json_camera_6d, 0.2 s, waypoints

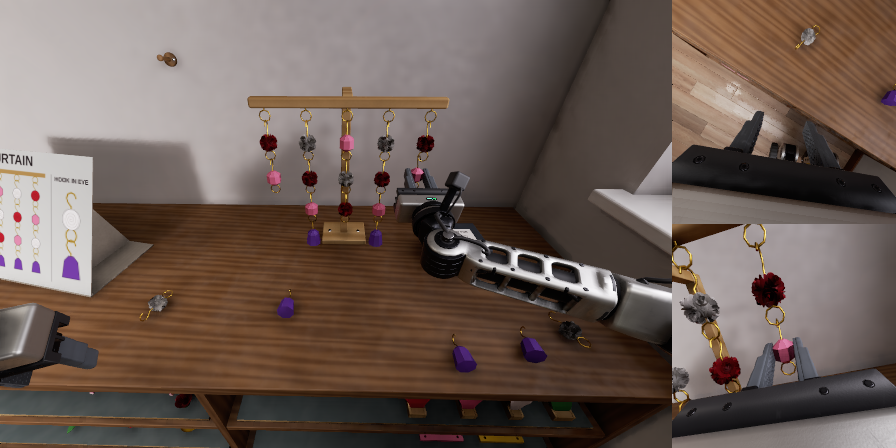R 169 -102 557, 2 -71 71, 100 2 -1, 26. L -333 168 312, -11 58 81, 95 -18 26, 56. Base. Head -18 35. Camera 1249, 0 -82 -58
{"right": {"position": [0.169, -0.102, 0.557], "rotation": [0.004, -0.706, -0.709, 1.000, 0.017, -0.011], "gripper": 0.026}, "left": {"position": [-0.333, 0.168, 0.312], "rotation": [-0.296, -0.795, 0.529, 0.949, -0.183, 0.256], "gripper": 0.056}, "base": [0.000, 0.000, 0.000], "head": [-0.313, 0.615]}

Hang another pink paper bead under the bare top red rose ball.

{"right": {"position": [0.170, -0.110, 0.549], "rotation": [0.003, -0.705, -0.709, 1.000, 0.016, -0.012], "gripper": 0.022}, "left": {"position": [-0.333, 0.168, 0.312], "rotation": [-0.296, -0.795, 0.529, 0.949, -0.183, 0.255], "gripper": 0.056}, "base": [0.000, 0.000, 0.000], "head": [-0.313, 0.615]}
